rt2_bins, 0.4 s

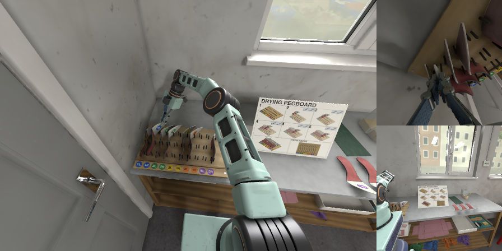R 583 353 101, -34 39 -86, -67 -74 -7, 3. Base. Head 6 49. Camera -2 143 762, 66 7 -75, 10 -99 0

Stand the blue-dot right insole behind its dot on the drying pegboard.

0 128 129 114 128 128 128 255 128 128 128 128 128
